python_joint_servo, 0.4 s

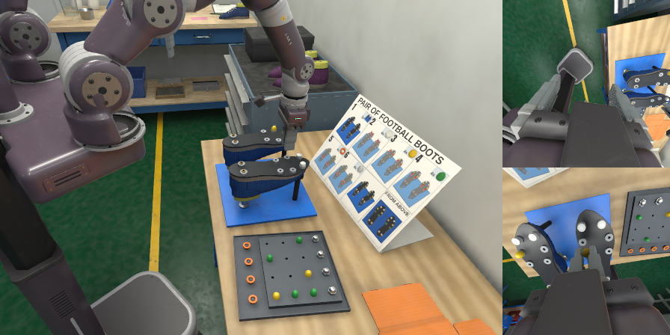R joints 15 46 15 86 0 33 20, 491 -308 216, 0 0 -100, -57 -82 0, 14. L joints -9 11 5 122 0 42 44, 371 138 391, 0 0 -100, 57 -82 0, 94. Torso joints 890. Base. Camera -140 -749 724, 58 53 -62, 69 -72 3
right.servo_j([0.268, 0.805, 0.261, 1.507, -0.008, 0.568, 0.351])
right.gripper.move(0.014)
left.servo_j([-0.162, 0.188, 0.086, 2.137, -0.001, 0.729, 0.772])
left.gripper.move(0.094)
torso.move(0.890)
base.move(0.000, 0.000, 0.000)

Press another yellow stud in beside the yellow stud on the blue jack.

right.servo_j([0.100, 0.936, 0.199, 1.327, 0.004, 0.675, 0.508])
right.gripper.move(0.000)
left.servo_j([-0.162, 0.187, 0.086, 2.138, 0.000, 0.729, 0.770])
